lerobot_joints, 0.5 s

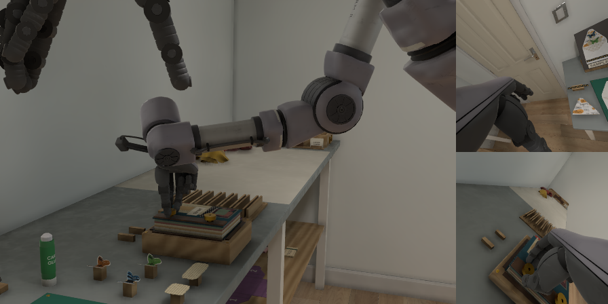R joints 12 5 71 -29 -96 111, 420 -420 97, 0 0 -100, -37 -93 0, 20, tips 14 26 124, 22 62 125, 5 60 125, -12 42 56, -28 40 51. L joints 26 16 116 -164 104 -172, 527 210 394, 0 -1 -100, -100 0 0, 96, tips 15 12 123, 26 -105 124, 5 -106 125, -16 -106 122, -40 -102 103. Torso joints 714. Base. Camera 515 620 407, -20 -96 -18, -98 20 1
{"right_j1.pos": 11.7, "right_j2.pos": 5.2, "right_j3.pos": 70.8, "right_j4.pos": -29.4, "right_j5.pos": -96.0, "right_j6.pos": 110.6, "right_grip.pos": 21, "right_thumb_x.pos": 14.0, "right_thumb_y.pos": 25.9, "right_thumb_z.pos": 124.4, "right_index_x.pos": 21.8, "right_index_y.pos": 62.4, "right_index_z.pos": 125.4, "right_middle_x.pos": 5.0, "right_middle_y.pos": 59.9, "right_middle_z.pos": 125.0, "right_ring_x.pos": -11.7, "right_ring_y.pos": 41.7, "right_ring_z.pos": 55.9, "right_little_x.pos": -27.6, "right_little_y.pos": 39.6, "right_little_z.pos": 51.1, "left_j1.pos": 26.0, "left_j2.pos": 15.9, "left_j3.pos": 116.0, "left_j4.pos": -163.9, "left_j5.pos": 104.0, "left_j6.pos": -172.5, "left_grip.pos": 100, "left_thumb_x.pos": 15.0, "left_thumb_y.pos": 12.0, "left_thumb_z.pos": 123.1, "left_index_x.pos": 25.9, "left_index_y.pos": -105.4, "left_index_z.pos": 124.4, "left_middle_x.pos": 5.0, "left_middle_y.pos": -106.2, "left_middle_z.pos": 125.3, "left_ring_x.pos": -16.1, "left_ring_y.pos": -106.4, "left_ring_z.pos": 121.7, "left_little_x.pos": -39.7, "left_little_y.pos": -102.0, "left_little_z.pos": 103.2, "t1.pos": 713.6, "forward.pos": 0.0, "left.pos": 0.0, "turn_left.pos": 0.0}

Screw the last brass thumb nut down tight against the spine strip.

{"right_j1.pos": -5.8, "right_j2.pos": 11.2, "right_j3.pos": 90.9, "right_j4.pos": -20.5, "right_j5.pos": -63.6, "right_j6.pos": 59.7, "right_grip.pos": 33, "right_thumb_x.pos": 14.9, "right_thumb_y.pos": 23.2, "right_thumb_z.pos": 124.4, "right_index_x.pos": 22.8, "right_index_y.pos": 68.7, "right_index_z.pos": 125.4, "right_middle_x.pos": 5.0, "right_middle_y.pos": 69.0, "right_middle_z.pos": 125.0, "right_ring_x.pos": -11.6, "right_ring_y.pos": 40.1, "right_ring_z.pos": 62.9, "right_little_x.pos": -27.0, "right_little_y.pos": 37.6, "right_little_z.pos": 57.1, "left_j1.pos": 26.0, "left_j2.pos": 15.8, "left_j3.pos": 116.0, "left_j4.pos": -163.9, "left_j5.pos": 104.0, "left_j6.pos": -172.5, "left_grip.pos": 100, "left_thumb_x.pos": 15.0, "left_thumb_y.pos": 11.9, "left_thumb_z.pos": 123.1, "left_index_x.pos": 25.9, "left_index_y.pos": -105.4, "left_index_z.pos": 124.4, "left_middle_x.pos": 5.0, "left_middle_y.pos": -106.2, "left_middle_z.pos": 125.3, "left_ring_x.pos": -16.1, "left_ring_y.pos": -106.4, "left_ring_z.pos": 121.6, "left_little_x.pos": -39.7, "left_little_y.pos": -102.0, "left_little_z.pos": 103.2, "t1.pos": 713.6, "forward.pos": -0.1, "left.pos": -0.1, "turn_left.pos": 0.0}
